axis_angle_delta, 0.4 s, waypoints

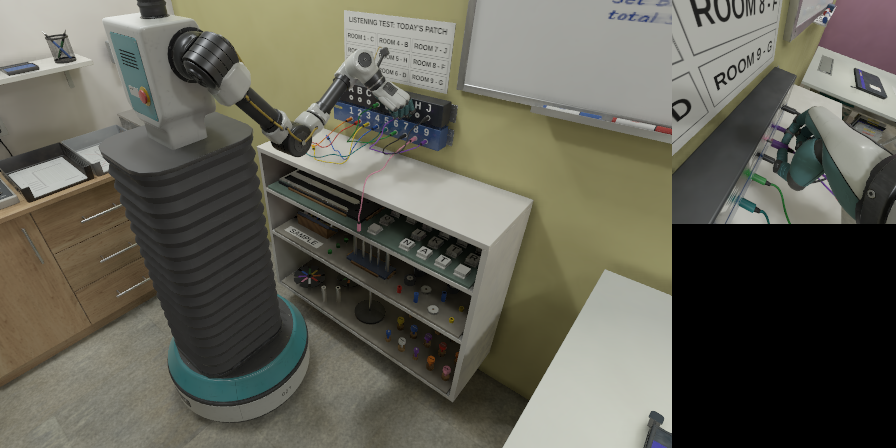R 568 -346 1037, 39 2 -92, 5 -100 0, 0, tips 19 35 106, 19 56 108, 6 45 62, -10 43 56, -22 42 50. Base. Camera -524 -1075 1549, 59 56 -58, 67 -74 -3

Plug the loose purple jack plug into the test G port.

position: 0.9 0.1 0.0; rotation: -0.37 -0.41 -0.83 0.3; gripper: 0.1; thumb: 0.3 2.1 -1.3; index: 0.5 -1.9 -1.5; middle: 0.0 0.0 0.1; ring: -0.1 0.0 -0.1; little: 0.0 0.0 0.0
base: 0.0 0.0 0.0
